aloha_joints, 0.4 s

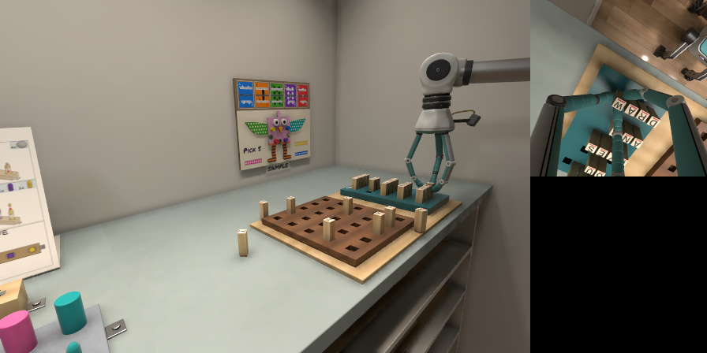R joints 96 77 -87 98 -90 95 105, 483 -420 57, -2 -1 -100, -10 100 0, 14, tips 0 -13 198, 13 6 200, -12 5 199. Torso joints 286. Base. Camera 183 303 258, 81 -53 -23, -56 -83 -5
[1.673, 1.342, -1.514, 1.702, -1.565, 1.655, 1.836, 0.08, 0.000, -0.013, 0.198, 0.013, 0.006, 0.200, -0.012, 0.005, 0.199, 0.286, 0.000, 0.000, 0.000]

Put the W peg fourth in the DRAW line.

[1.668, 1.343, -1.515, 1.702, -1.566, 1.650, 1.835, 0.00, 0.000, -0.013, 0.198, 0.008, 0.004, 0.198, -0.007, 0.004, 0.197, 0.286, 0.000, 0.000, 0.000]
